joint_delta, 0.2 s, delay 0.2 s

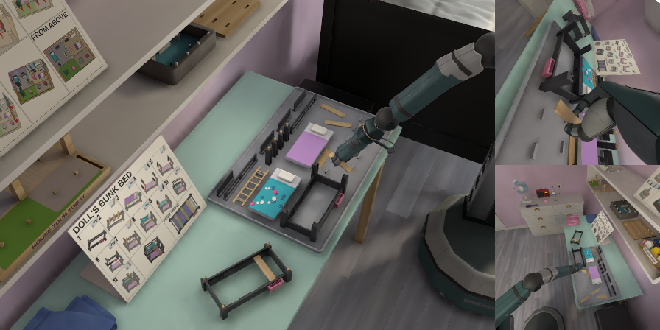R joints 67 77 64 -2 -31, 340 -663 72, -23 -25 -94, 74 -67 0, 9, tips 15 28 124, 16 60 125, 6 44 67. Torso joints 757. Base. Camera 1644 -519 1508, -62 -23 -75, -34 94 -1

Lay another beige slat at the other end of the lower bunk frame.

R500417557528501491t501510498i501491497m500500496 B500500500
